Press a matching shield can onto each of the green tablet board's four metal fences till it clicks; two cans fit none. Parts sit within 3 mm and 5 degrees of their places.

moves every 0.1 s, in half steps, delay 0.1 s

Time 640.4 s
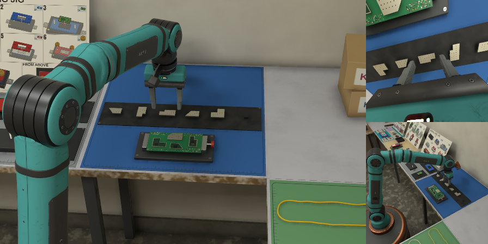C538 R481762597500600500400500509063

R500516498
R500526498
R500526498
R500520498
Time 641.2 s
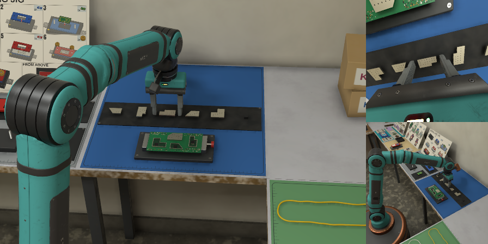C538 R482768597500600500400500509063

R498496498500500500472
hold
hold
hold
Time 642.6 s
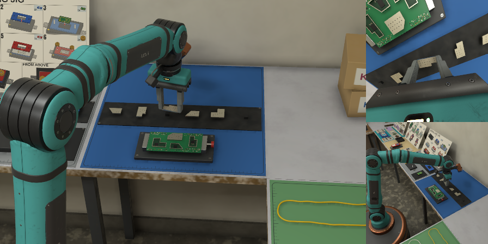C538 R485759590499600500407499538046

R539484415499596498500
R537490415500596500500
R538496413500594500500
R539500415498594499500
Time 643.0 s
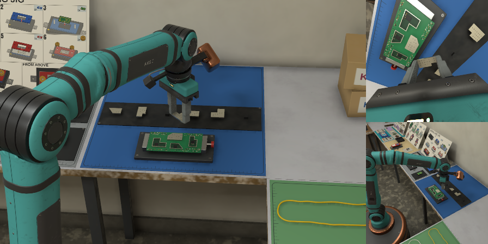C538 R492757577499600501440499580046

R537508417498594499500
R535512426499592497500
R523518444499578497500
R514516464498558498500
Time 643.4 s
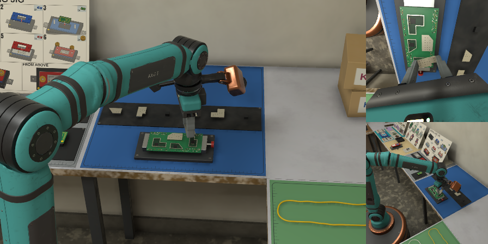C538 R498758564500600501489499599046

R505514482498532500500
R502506492
R500500496500504500500
hold
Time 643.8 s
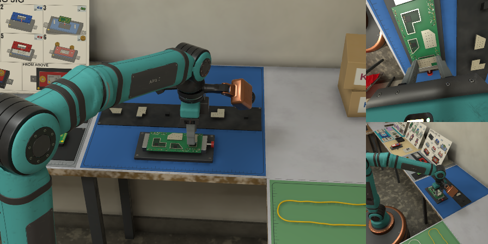C538 R499761561500600500509500600046

hold
hold
R500506498
R500512498
R500516498
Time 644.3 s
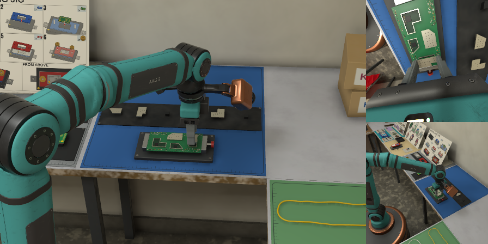C538 R499761561500600500509500600046

R498516498
R498520498
R498524500
R498520500
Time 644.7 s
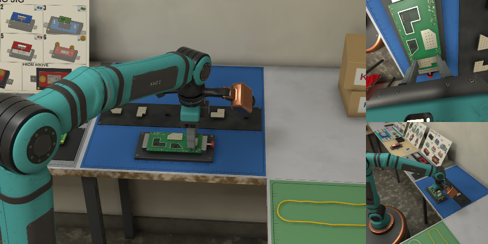C538 R499764560500600500509500600046

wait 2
R498514500
R498504498
R498494498
hold
R498492498
hold
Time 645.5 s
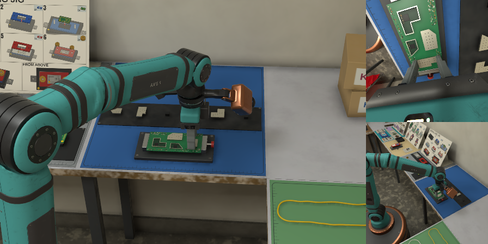C538 R499764561500600500509500600046

hold
R498494498502500500510
R498496498502500500508
hold
hold
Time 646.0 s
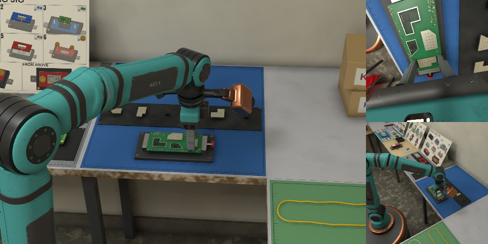C538 R499764561500600501509499600054

hold
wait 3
R500486498
R500474500500498500500
R507462513500488500500
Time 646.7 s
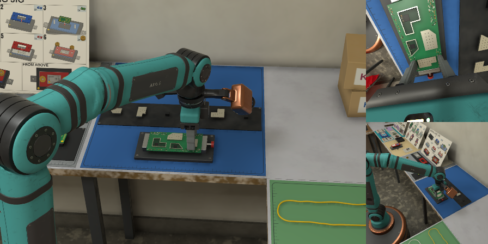C538 R499764561500600501509499600054

R515460529500474500500
R526464548500448500500
R533470563500428500500
R538478569500412500500
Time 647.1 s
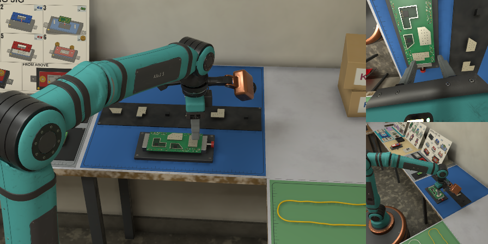C538 R502758566500600500492500600054

R540486574500406500500
R542492576500404500500
R542496576500404500500
R541502576501404498500
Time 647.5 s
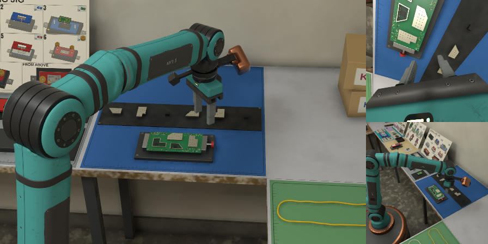C538 R509756578500600500443500582054

R540508575501404498500
R537518567503404500500
R532526561501408502500
R522530542501424502500
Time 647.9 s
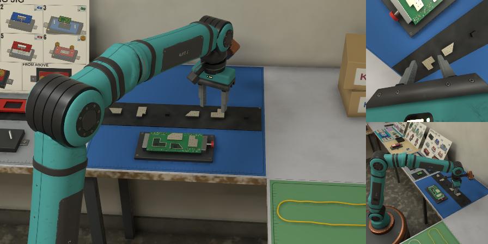C538 R515758590500600500409500541054

R513526525500444500500
R504514509502468500500
hold
hold
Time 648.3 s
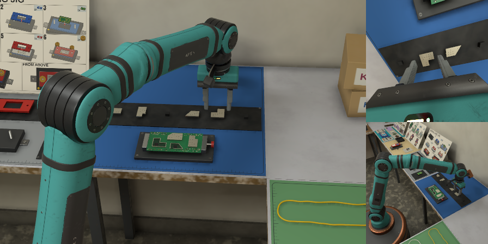C538 R518762595500600500401500510054

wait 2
R500508498
R500518496
R500528496
R500528498
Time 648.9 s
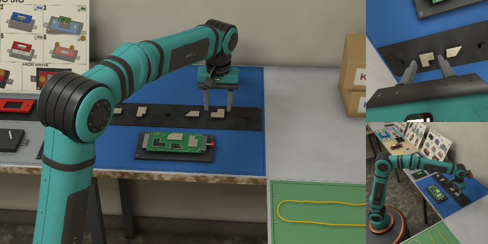C538 R518763595500600500400500510054

R498520498
R498512498
R498504498
R498500498
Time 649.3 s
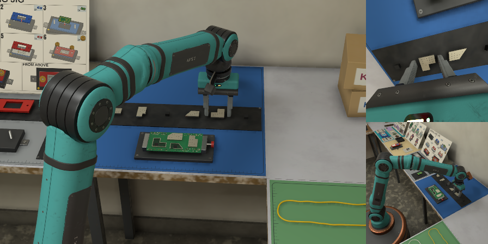C538 R518768595500600500400500510054

hold
R498498498500500500473
hold
hold
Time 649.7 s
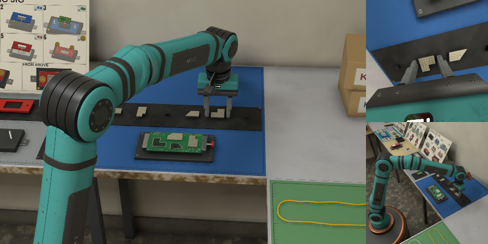C538 R518768595500600500400500510039

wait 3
R500484498
R496472496500502500500
R480454484500512498500
R461446468500526500500
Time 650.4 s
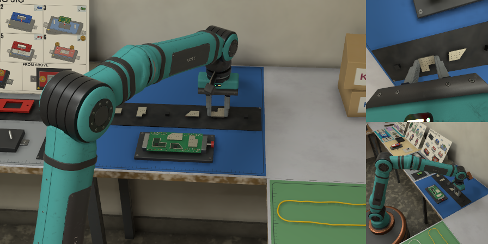C538 R518767595500600500400500510038

R438450448500550500500
R421458435500572500500
R410472427500588500500
R407480424500594500500
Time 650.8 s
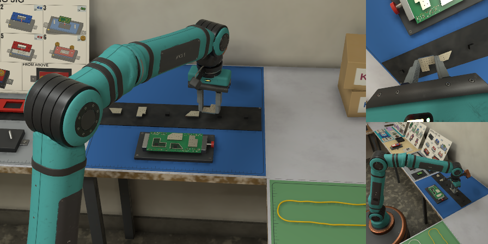C538 R510759588500600500405500532038

R407486423500594500500
R406492424500596500500
R407496425500596500500
R407502424500596500500
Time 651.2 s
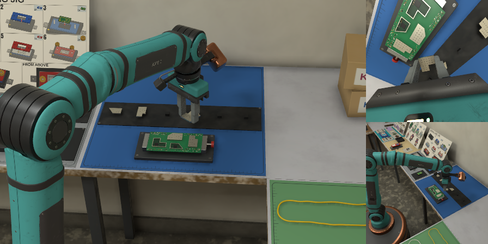C538 R495757576500600501435500576038

R409506427499596502500
R417512432499592502500
R436516449499576502500
R457518466500556500500
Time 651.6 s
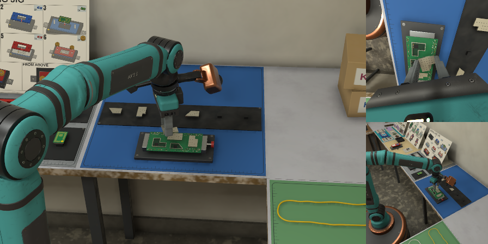C538 R481758564500600501484499599038

R479514483498532500500
R490506492498516500500
hold
hold
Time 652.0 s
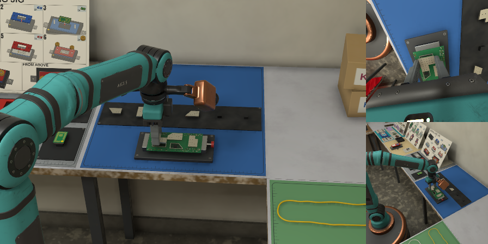C538 R475761560500600500509500600038

hold
R500504498
R500512498
R500516498
R498518498
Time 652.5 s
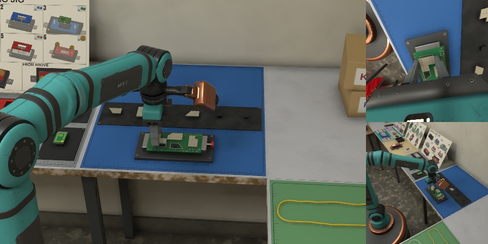C538 R475762560500600500510500600038

R498520500
R498524500502500500500
R500520502
hold
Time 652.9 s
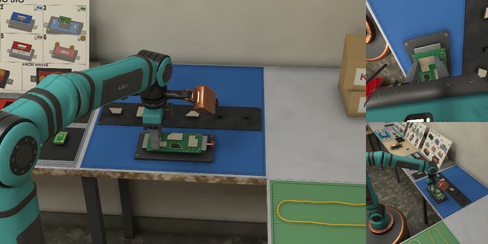C538 R475764560500600500510500600038

hold
R500514502
R500506500
R500496498
R500494498
hold
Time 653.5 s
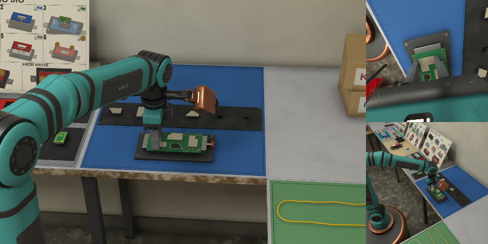C538 R475765560500600500510500600038

hold
hold
R498494498500500500510
R498496498500500500508
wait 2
